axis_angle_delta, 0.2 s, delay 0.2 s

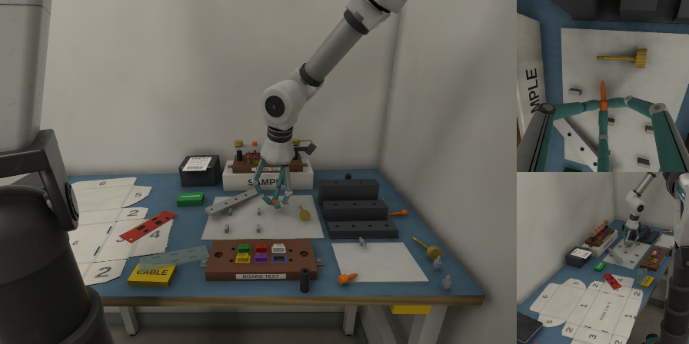R 230 -487 33, 22 -3 -98, -56 81 -15, 9, tips 0 -12 199, 13 7 199, -5 4 197. Base. Camera -373 -130 435, 81 -42 -41, -48 -88 -4

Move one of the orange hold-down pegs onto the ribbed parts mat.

position: 0.0 0.2 -1.6; rotation: 0.19 0.08 0.98 0.3; gripper: 0.0; thumb: 0.1 0.8 -0.3; index: -1.2 -0.9 -0.5; middle: 0.5 -0.3 -0.2
base: 0.0 0.0 0.0
